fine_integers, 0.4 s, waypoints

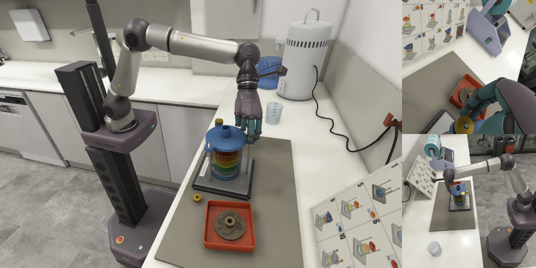R 653 -101 202, 1 -3 -100, 27 -96 3, 24, tips 13 26 124, 24 65 126, 6 66 126, -10 43 56, -22 42 51. Base. Camera 689 -626 567, -29 76 -57, 94 33 -5
65303,-10109,20196,30806,4319,13,2411,1303,2624,12421,2423,6464,12586,621,6606,12586,-1043,4333,5608,-2194,4151,5102,0,0,0

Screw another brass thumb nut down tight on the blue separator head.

64957,-10485,25375,30714,4921,5,5632,1430,1065,12420,2420,8396,12487,622,8171,12480,-1041,4153,6094,-2148,3999,5586,0,2,1
